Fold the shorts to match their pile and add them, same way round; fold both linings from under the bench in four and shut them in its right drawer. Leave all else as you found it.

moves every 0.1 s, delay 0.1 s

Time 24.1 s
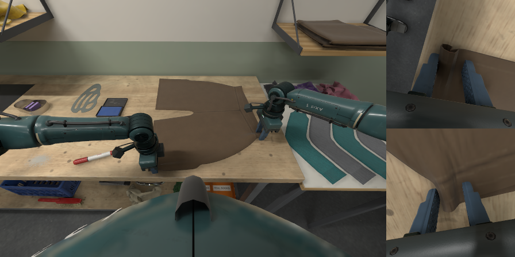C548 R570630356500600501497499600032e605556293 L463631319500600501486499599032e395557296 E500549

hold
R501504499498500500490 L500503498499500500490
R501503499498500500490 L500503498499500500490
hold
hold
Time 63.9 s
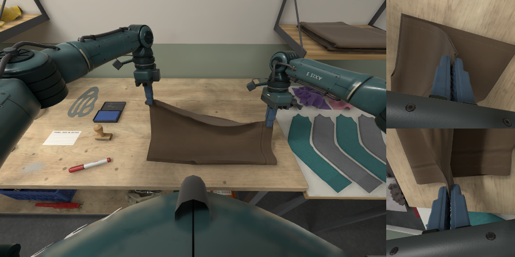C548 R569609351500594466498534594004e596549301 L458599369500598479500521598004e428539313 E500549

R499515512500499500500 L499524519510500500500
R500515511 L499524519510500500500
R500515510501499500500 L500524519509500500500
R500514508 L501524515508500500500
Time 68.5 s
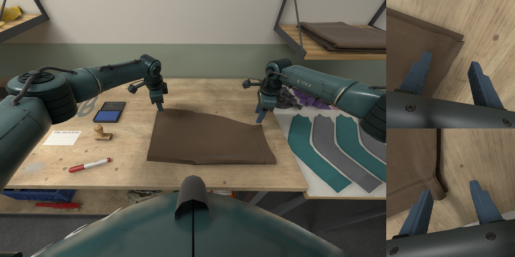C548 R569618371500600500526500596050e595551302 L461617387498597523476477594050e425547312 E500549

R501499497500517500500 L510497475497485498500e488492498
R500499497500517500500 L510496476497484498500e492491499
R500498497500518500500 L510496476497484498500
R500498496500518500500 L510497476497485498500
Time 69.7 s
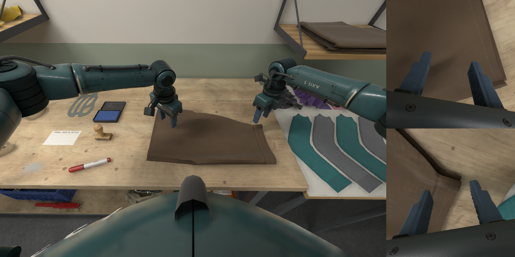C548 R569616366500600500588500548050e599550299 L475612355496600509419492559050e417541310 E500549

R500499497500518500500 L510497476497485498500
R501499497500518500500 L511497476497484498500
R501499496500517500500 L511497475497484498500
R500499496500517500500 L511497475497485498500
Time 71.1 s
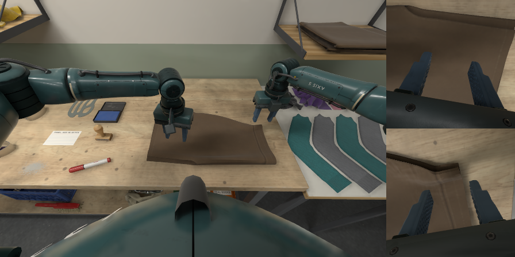C548 R569614363500600500600500501050e602550297 L483609336500600500402500521050e415542309 E500549

R498500499 B500497501
R498500499 B500496501
R497500500500501500500 B500495502
R496500500 B499495502
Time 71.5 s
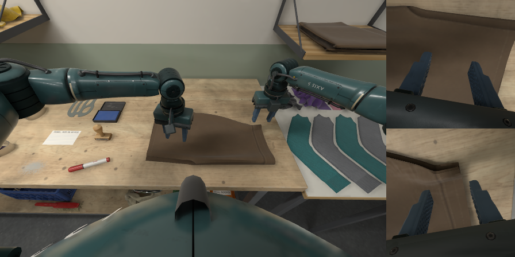C548 R568614363500600500600500501050e602551297 L483610336500600500402500521050e415542309 E500549

R496500499 B499494502
R495500499 L500500500 B499493502
R495500500 B500492503
R495501500500501500500 B500491503
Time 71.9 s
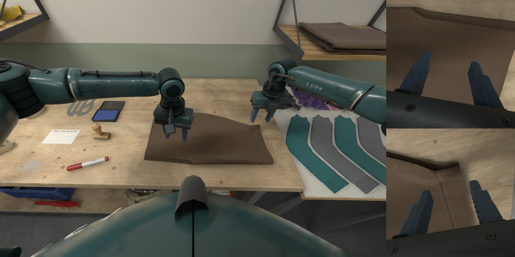C548 R566614363500600500600500500050e601551298 L483609336500600500402500521050e415542309 E500549

R494500499 B499491504
R493500499 B499491504
R493500499500501500500 B499490504
R493500499 B499489504
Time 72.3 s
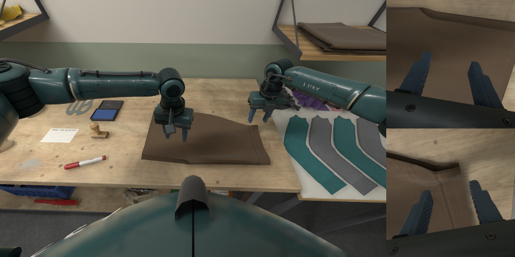C548 R563614363500600500600500499050e600551298 L483609336500600500402500521050e416542309 E500549

R493500499500501500500 B499488504
R492500499 B499487504
R491500499500501500500 B499487505
R491500499 B499487505
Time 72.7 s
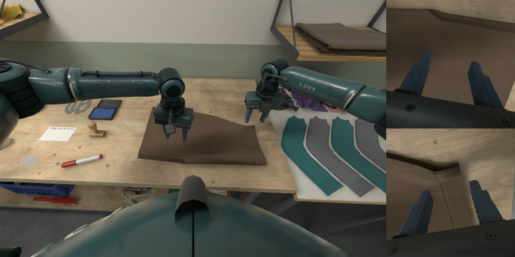C548 R560614362500600500600500498050e599551299 L483609336500600500402500521050e416542309 E500549

R491500499500501500500 B499486505
R491500499 B499486505
R491500499500501500500 B499485505
R490500499500501500500 B499485505
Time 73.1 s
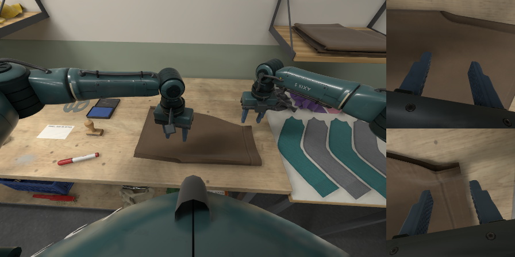C548 R557614362500600500600500496050e597551300 L483610336500600500402500521050e415542309 E500549

R489500499500501500500 B499484506
R489500499500502500500 B499484506
R490500499 B498484506
R490500499500501500500 B498484506
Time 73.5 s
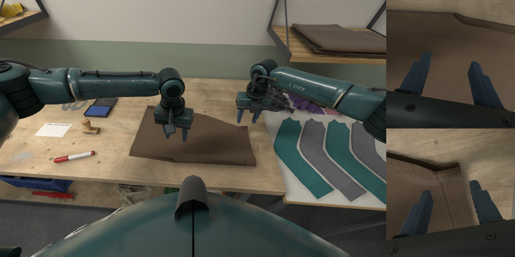C548 R552614361500600500600500494050e595552301 L483610336500600500402500521050e416542309 E500549

R489500499500501500500 B499483506
R489500499 B499483506
R489501500500501500500 B499483506
R489500499500502500500 B498483506
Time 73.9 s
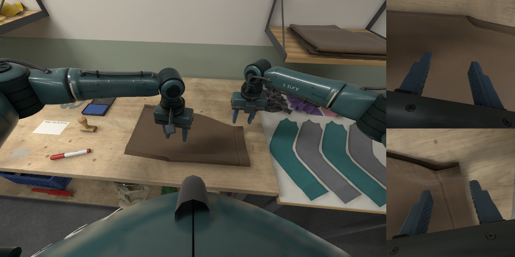C548 R547615361500600500600500493050e593552303 L483610336500600500402500521050e416542309 E500549

R488500499 B498482507
R489500499500501500500 B499482507
R489500500500501500500 B499483506
R489500500500501501500 B499483506
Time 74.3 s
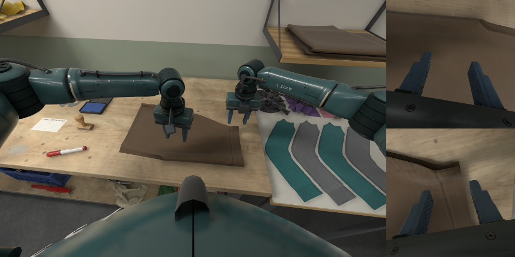C548 R542615361501600500600499490050e590552304 L483609336500600500402500521050e416542309 E500549

R488499500500501501500 B499483506
R488500499500501500500 B499483506
R489500500500502500500 B498483506
R489500500 B498483507
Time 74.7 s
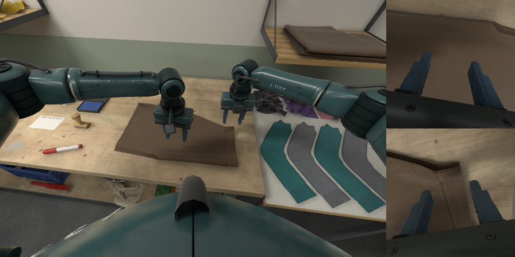C548 R537615360500600500599500489050e587553306 L483610336500600500402500521050e416542309 E500549

R489499500500501500500 B499483507
R489500500 B499483506
R490501500500501500500 B499484505
R490500500500501500500 B498484506
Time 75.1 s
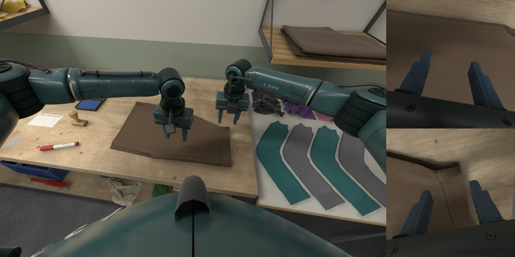C548 R532614360500600500599500487050e584553307 L483610336500600500402500521050e416542309 E500549

R490500500500502500500 B498484506
R489500500 B499485506
R490500500500501500500 B499485505
R491500500 B499486505
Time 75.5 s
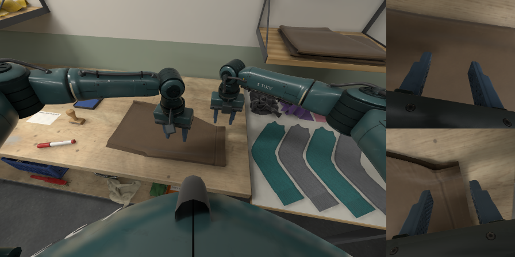C548 R528615360500600500599500485050e580553308 L483609336500600500402500521050e416542309 E500549

R491500500501501500500 B499486505
R491500500 B499487505
R491500500500501500500 B499487505
R492500500 B499488504
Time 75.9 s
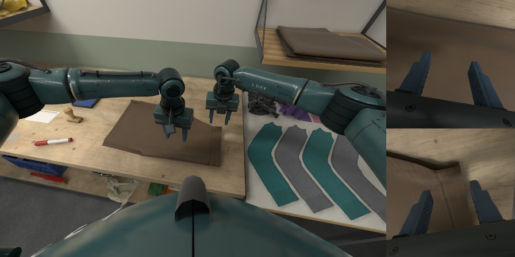C548 R524615361500600500599500484050e577553309 L483610336500600500402500521050e416542309 E500549

R492500500500501500500 B499488504
R493500501 B499489504
R494500501500501500500 B499489504
R494500500 B499490504
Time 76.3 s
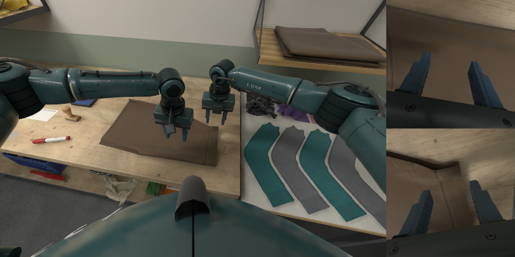C548 R521615361500600500598500482050e575553310 L483609336500600500402500521050e415542309 E500549

R494500500 B499491503
R494500500500501500500 B499492503
R495500500 B500492503
R496500500 B500493503
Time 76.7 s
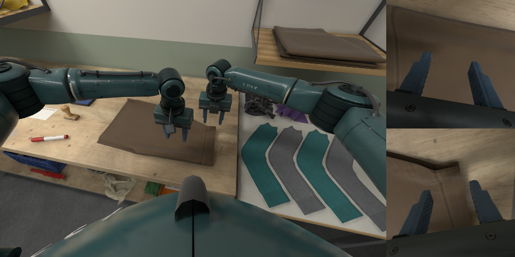C548 R518615361500600500598500481050e572553310 L483609336500600500402500521050e415542309 E500549

R496500501 B500494502
R496500501 B499495502
R496499500 B499495502
R497500500500501500500 B500496501
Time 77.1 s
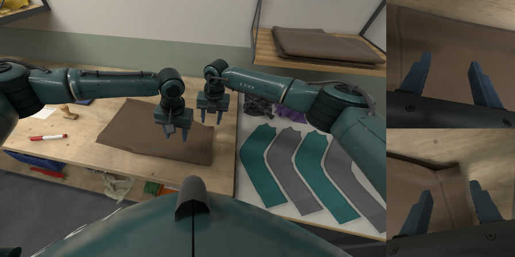C548 R516615361500600500598500481050e571553310 L483610336500600500402500521050e415542309 E500549

B500497501
R499501500 B500498501
B500498501
hold
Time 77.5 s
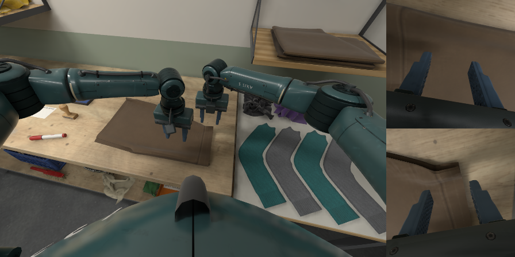C548 R516615361500600500598500480050e570554310 L483610336500600500402500521050e415542309 E500549

R500500500
hold
hold
hold
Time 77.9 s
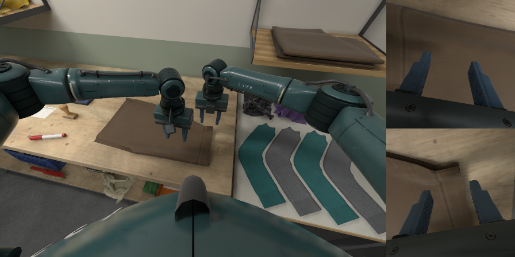C548 R516615361500600500598500480050e570554310 L483610336500600500402500521050e415542309 E500549

R500504500501500502506 L516507493501500502506
R499508500501500505500 L531515486501500505500
R499510500501500506500 L538518483501500506500
R499510500501500506500 L538517484502499506500
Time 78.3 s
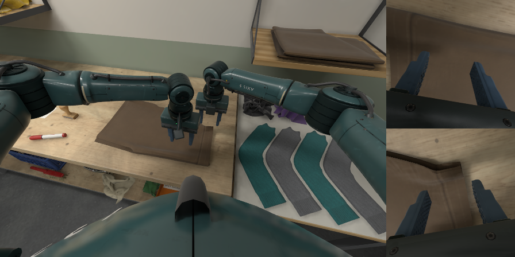C548 R515617361496600501598504480056e572556310 L492614332495600501402495521056e427544312 E500549

R498510500501500506500 L537517484502499505500
R499509500501500505500 L534517485501500505500e542508501
R499512500501500503500 L522517490e527508499
R499516500 L508518496e511510498
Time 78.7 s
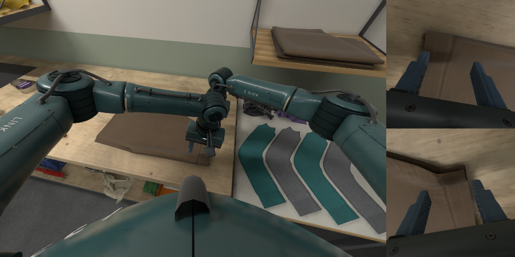C548 R515621361488599502597512480056e575559308 L507621326487599502403487520056e443549313 E500549

R499517500 L500519500e504508499
R500516500 L499518501e503507499
R501512500 L500513500e502507499
R500507500 L500508500e501505499
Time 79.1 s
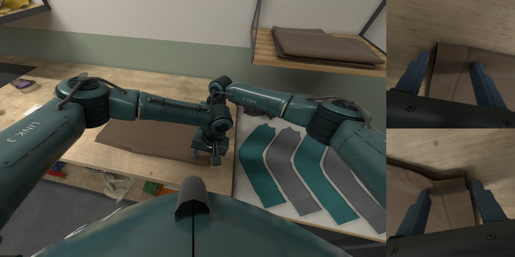C548 R515628361488599503597513480056e573562307 L508629325487599502403487520056e445552312 E500549

R500505499 L500506500e500505499
R500505500 L500505500
hold
L500504500
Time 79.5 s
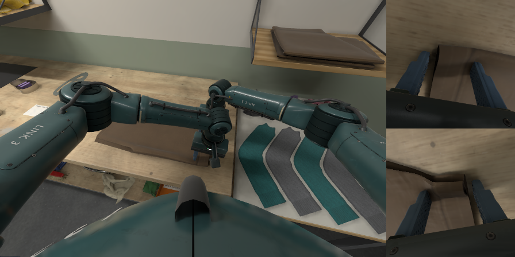C548 R515630361488599503597512480056e573563308 L508631326487599503403487520055e445553312 E500549

hold
hold
R500503501500500502494 L500504500500500501495
R500503501500500502488 L500504500500500502489
R499503501501500503500 L500504500501500503500
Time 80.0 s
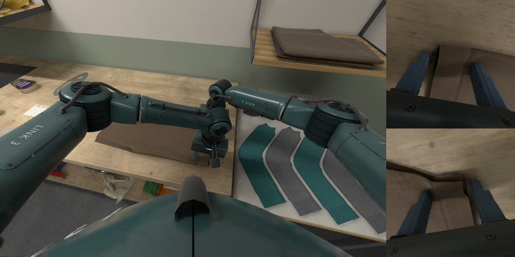C548 R515630361487599503597513480044e573563308 L508631326487599503403487520048e445553312 E500549

R498502500501499503493 L497503500501500504490
R498503500501499503500
R497503500500500504493 L496503501500500504493
R497503501500500504500 L496503501500500505500
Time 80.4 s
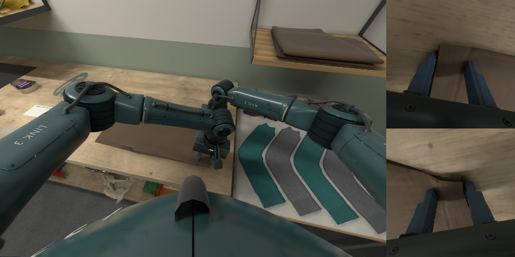C548 R515630361484599504597517481033e575563307 L508631325484599504403483520033e447553312 E500549

R497503501501500504493 L497503501501500504493
R497503501501500504500 L497503501501500504500
R499503500501500503492 L497503501501499504493
R498503500500500503500
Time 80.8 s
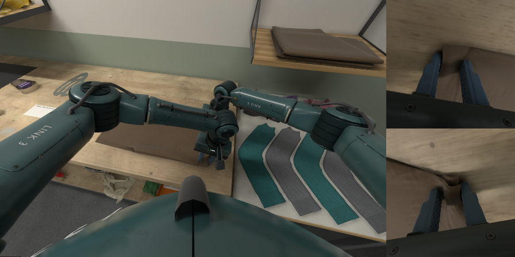C548 R515630361479598505596522481021e577564306 L508631325479598505404479519021e450553312 E500549

R500503500500500502493 L497503501500500502492
hold
hold
L498503500500500501500
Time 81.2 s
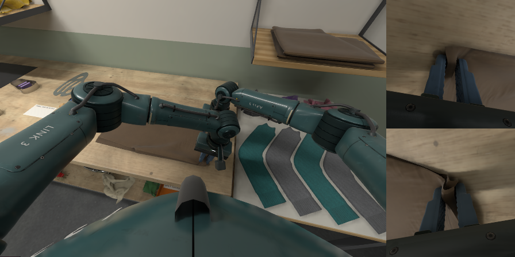C548 R514630361476597505595524481016e578564305 L508631325478597505405477519015e451553312 E500549

R502503500500500499492 L498503501500500501493
R502503500500500499492 L498503501500500501493
R503504500499500499494 L499503500500500500494
R503504500499500499494 L499503500500500500494
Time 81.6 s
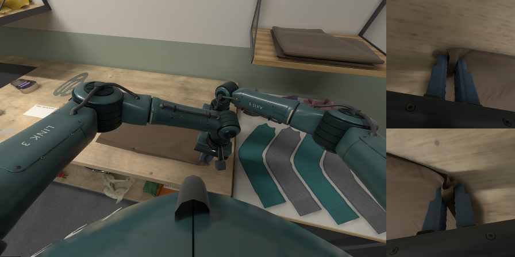C548 R514629361476597505595525481012e578564305 L508631326477597505405477519011e451553312 E500549

R503504500499501498494 L499503500499500500495
hold
hold
R503504500500500499500
hold
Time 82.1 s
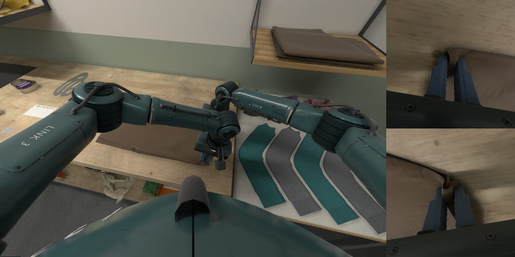C548 R514629361476597505595524481011e578564305 L508631326477597505405477519011e451553312 E500549

hold
R503501501499500497500 L499498500500500499500
R503497501499500496500 L499494500499500498500
R502494500499500496500 L499491501499500497500
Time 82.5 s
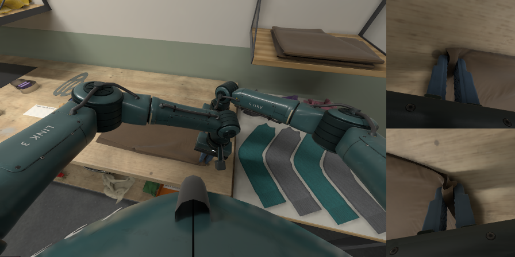C548 R514629361477597505595523481011e577564306 L507630325478597505404478519011e449552312 E500549

R501492500499500497500 L499489500499500497500
R500490501499500497500 L499489500500500498500
R499489501500500497500 L499489500500500498500
R497483501500500496500 L496483501499500497500
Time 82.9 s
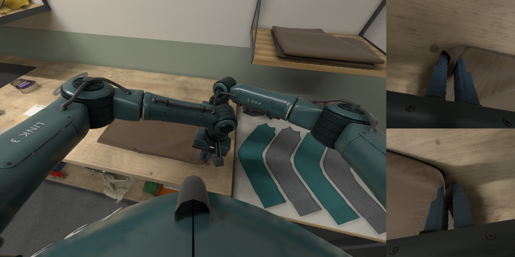C548 R514625361482598504596519481008e576561307 L507625325482598504404481520011e446550313 E500549

R494476501499500495500 L493476501498500496500e483484503
R492472502499500495500 L492473502499500495500e480484502
R492472502499500495500 L492473502499500495500e480486501
R493472502499500495500 L492473502499500496500
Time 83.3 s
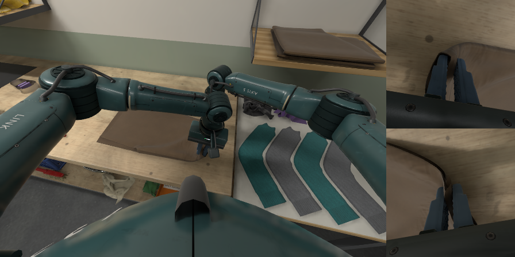C548 R511615361488599503597512481008e572555310 L504615326489599503403488520011e438544313 E500549

R493473501499500495500 L493473501499500496500
R493472502499500495500 L492473501498500496500
R492473502499500496500 L491474502498500496500
R492473502499500496500 L492473502499500496500
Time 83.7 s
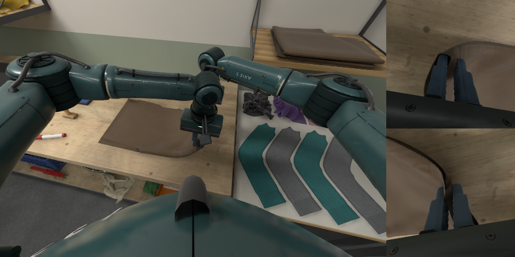C548 R508603362495600501598505481008e566548312 L501603327495600501402495520011e430539313 E500549

R493474501499500495500 L493475501499500496500
R495484501 L496485500
L498495500
R501500500 L501500501500500500500
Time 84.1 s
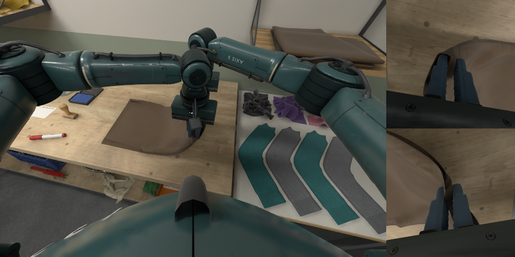C548 R505594363500600500598500480008e561543313 L499595327500600500402500520011e426536312 E500549

L501500501
hold
hold
hold
hold
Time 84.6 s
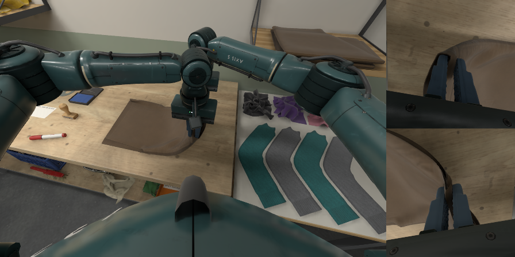C548 R506594363500600500598500481008e561543313 L499595327500600500402500520011e426536312 E500549

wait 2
R498485500500502500500 L496486500500501500500
R496471500500504500500 L492471500500503500500
R495464500500504500500 L491464501500504500500e492480497
R495465499500503499500 L491465501500504500500e494480497
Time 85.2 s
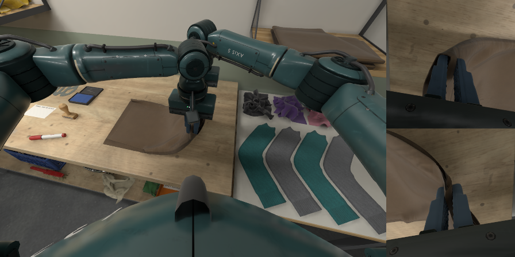C548 R504587363500600500597500477008e560538313 L496587327500600500403500523011e423531311 E500549

R496465500500504500500 L491466501500503501500e493481496
R496466500500504500500 L490466501499503501500
R495466500500504500500 L491466501499504500500
R495465500500504500500 L491466501500504500500
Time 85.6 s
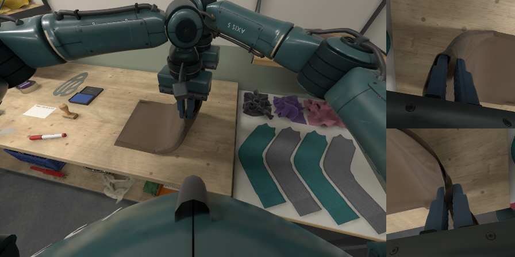C548 R502572362500600500596500472008e556531313 L492571328500600500404500528011e420523310 E500549

R496465500500504499500 L491466501500504500500
R496466499500504500500 L492466501500504501500
R499466498501505501500 L493467500501505502500e500478494
R503467497501507502500e505478496 L495468500501507503500e503469490
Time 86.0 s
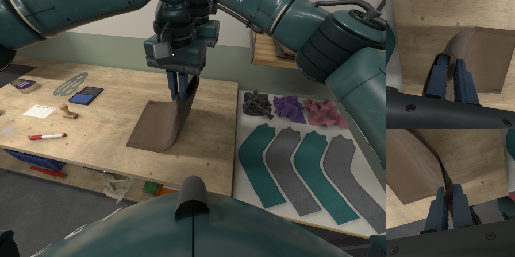C548 R501557362500600500594501466008e553522312 L489556328500600500406500534011e419516307 E500549

R506467496502508503500e509477495 L497468500501507503500e504464488
R506468496502508503500e510478494 L497468500502508503500e506468488
R506468496501508503500e508478493 L496468501502508504500e506470487
R505467496501508504500e506480493 L496468501502508504500e507468485
